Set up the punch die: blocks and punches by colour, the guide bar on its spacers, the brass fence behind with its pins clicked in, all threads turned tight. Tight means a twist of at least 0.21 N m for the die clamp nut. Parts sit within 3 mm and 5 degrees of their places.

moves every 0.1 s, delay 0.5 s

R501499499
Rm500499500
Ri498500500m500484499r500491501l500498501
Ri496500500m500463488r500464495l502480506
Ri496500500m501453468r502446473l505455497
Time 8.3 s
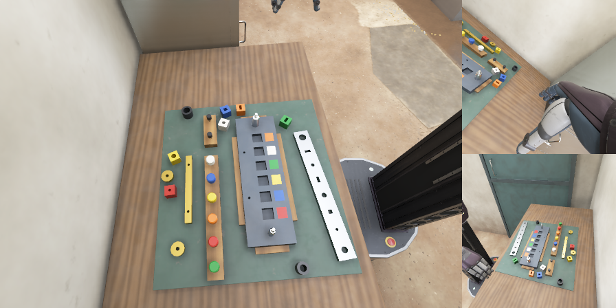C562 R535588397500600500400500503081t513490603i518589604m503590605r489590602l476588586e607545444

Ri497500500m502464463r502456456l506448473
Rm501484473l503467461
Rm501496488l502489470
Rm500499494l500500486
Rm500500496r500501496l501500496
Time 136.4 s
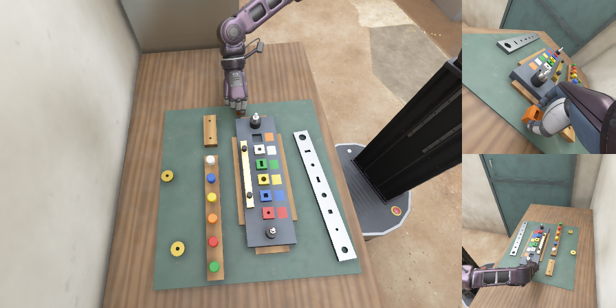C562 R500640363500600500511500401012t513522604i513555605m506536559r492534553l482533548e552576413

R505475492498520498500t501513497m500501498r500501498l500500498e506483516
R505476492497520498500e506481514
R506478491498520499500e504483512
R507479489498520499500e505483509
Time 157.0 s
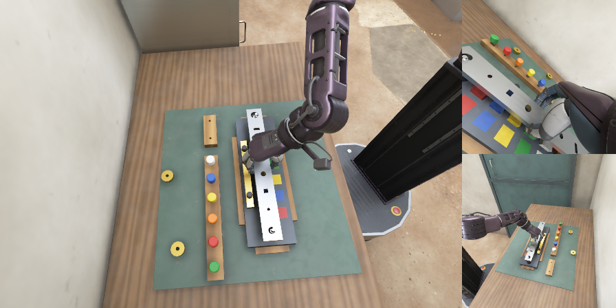C562 R512629310499600500400499493034t513515604i521561606m505562605r491536547l482535543e548557373

R501500500
hold
hold
R501501500t502528492i498486497m500487496
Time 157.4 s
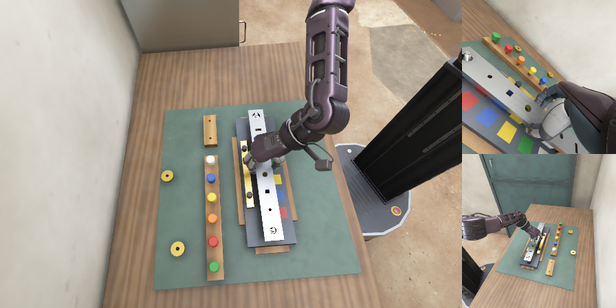C562 R513630310500600500400500493034t513515604i521561606m505562605r491536547l482535543e548558373

Rt500510499i499495499m500496499
Rt500499500i500501500m500501500
Rt500497500i500503500m500503500
Rt500496500i500505500m500505500
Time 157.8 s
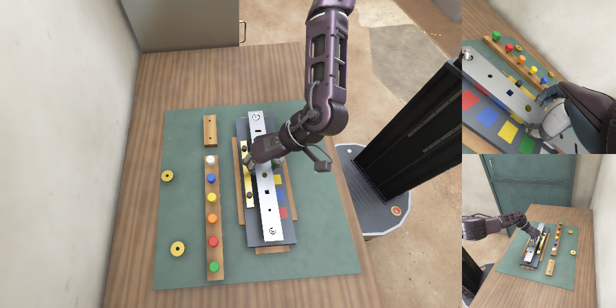C562 R513631310500600500400500493034t513515604i521561606m505562605r491536547l482535543e548559373

R502500500t500495500i500507500m500507500r500498502l500500502
Rt500497500i499504500m500503500r500499502l500499503
Rt500500499r500498505l500498505
Rt500502500i499499500r500500504l500499503
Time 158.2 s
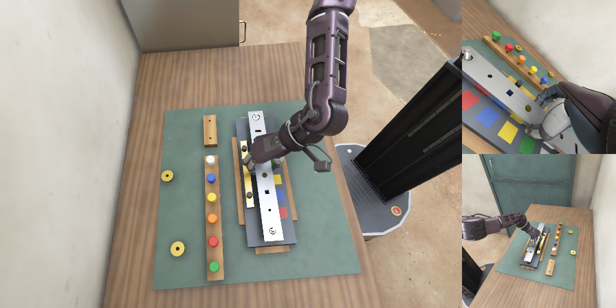C562 R513631310499600500400499493037t513513605i521562606m505562605r491536547l482535543e548559373

Rr500500503l500500503
Rr500500502
hold
Rr500500502l501500501
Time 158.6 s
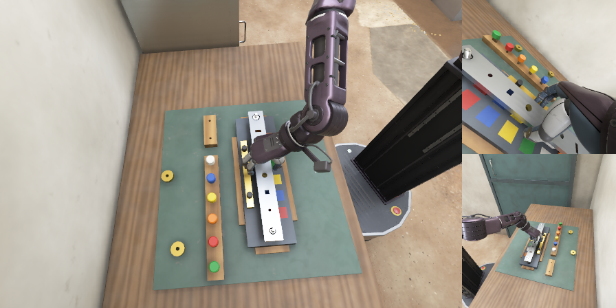C562 R513632310500600500400500493048t513509605i521569606m505569605r492535549l482534544e548559373

R501496499
R501493499r500500501
R501491500r500499501l500500501
R502489500
R502489500
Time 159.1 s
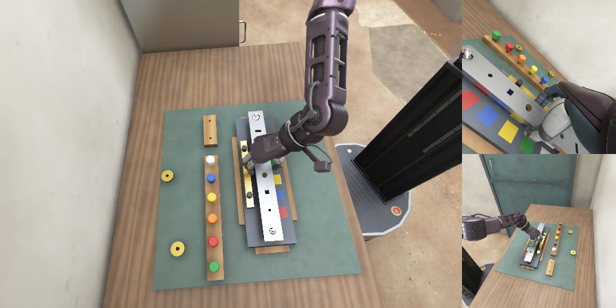C562 R513632310500600500400500493045t513511605i520568606m505568605r492534554l481533549e548559373

R501490499
R501494499
hold
R502499500
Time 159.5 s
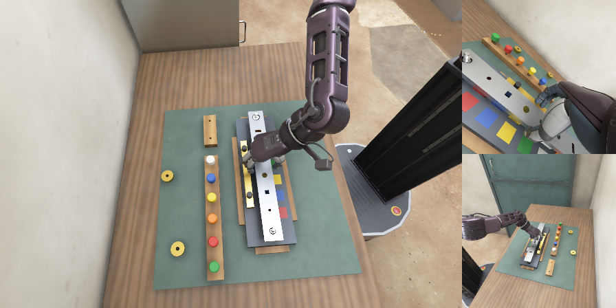C562 R513629310500600500400500493045t513510605i520568606m505568605r492534555l482533550e548558373

hold
hold
hold
hold
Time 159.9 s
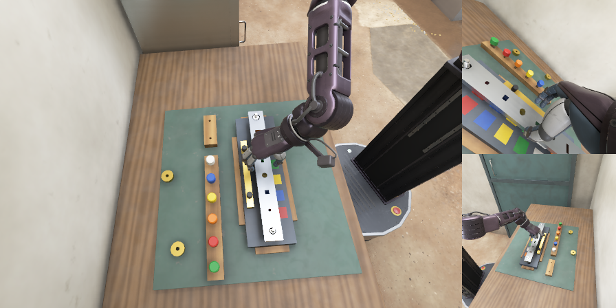C562 R513626310500600500400500493045t513510605i520568606m505568605r492534555l482533550e548556374

R500500499
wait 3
Ri500501500m500499500
Rt500495501i499506501m499490496
Rt500488500i496514500m499475482
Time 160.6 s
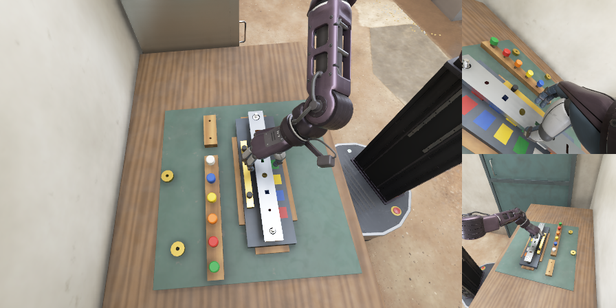C562 R513626310500600500400500493045t513510605i520568606m505568605r492534555l482533550e548556374

Rt500482499i495518498m500471466
Rt500484498i494514497m501480464
Rm501493479
Ri498503499m501498492
Rm500500496
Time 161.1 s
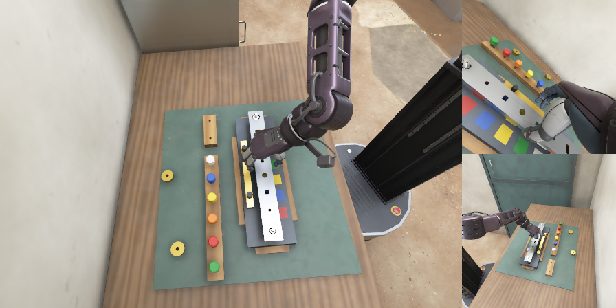C562 R513626310500600500400500493047t513508605i519572607m505562603r492534555l482533550e548556374

hold
hold
hold
R496498501500499500500t500510501i500485501
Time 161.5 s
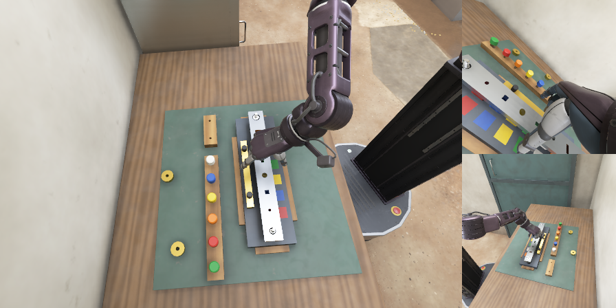C562 R513626310500600500400500493060t513490603i513588604m505536566r492534555l482533550e548556374

R489497503500497500500t500511501i500484501
R478496505500495500500t500514501i500486501
R469497506500493500500t500512500i500487500
R458499509500490500500t500512500i500487500
R452502511500488501500t500512500i500489500
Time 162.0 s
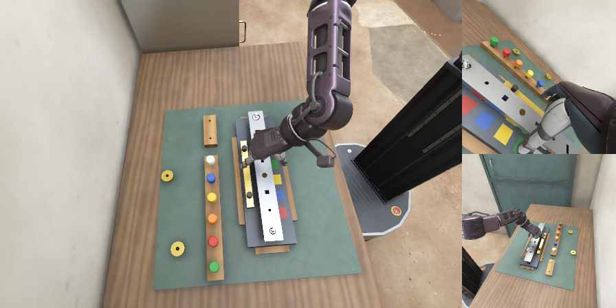C562 R513626310500600500400500493061t513490603i513589604m505536563r492534555l482533550e548556374

R453505511500489501500t500510500i500495500
R459507509500490501500t500501500i500497500
R471509506500492500500t501512497i502485496m500500498r500500498l500500499
R481510504500495501500t500501500i500497500m500500499r500501500l500499500
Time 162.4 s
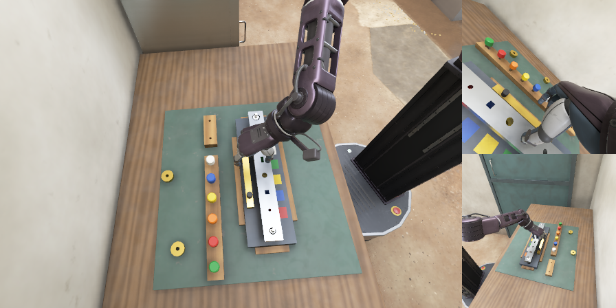C562 R504625312500600500401500487037t513504605i513571605m505536563r492534555l482533550e547557376

R491507501500498501500t501515497i501487497m500500499r500500499l500500499
Rt500498501i499507502m500500501r500500501l501500501
hold
Rt499494501
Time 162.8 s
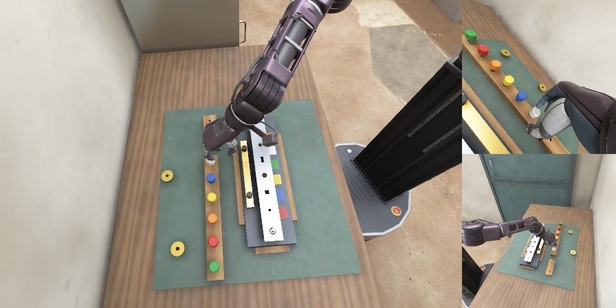C562 R485627317500600500404500471020t513516605i513560605m505536563r492534555l482533550e547564376

hold
R502501500
R502503499
R502508499
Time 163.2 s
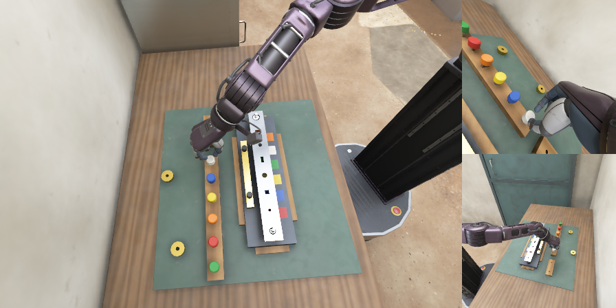C562 R480630318500600500406500467006t513525603i514550604m505536561r492534555l482533550e548568372

R502512499
R502512500
hold
hold
